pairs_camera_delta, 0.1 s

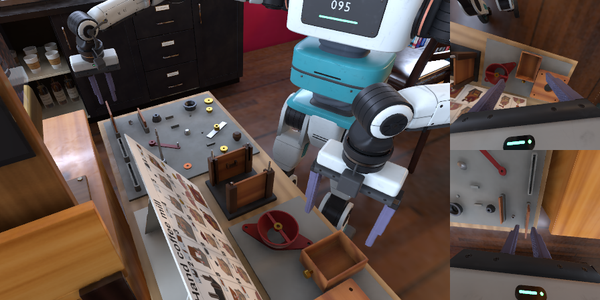R -397 -176 1006, -6 61 79, -91 29 -29, 32. L 224 139 584, 3 75 66, 78 40 -48, 113. Base. Camera 1455, -3 -75 -66

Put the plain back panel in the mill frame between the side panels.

R: position x=-10 y=+4 z=+10 rotation rx=+0.4 ry=-1.9 rz=-1.5 | L: position x=+0 y=+0 z=+0 | base forward=+0 left=+0 turn_left=+0.0
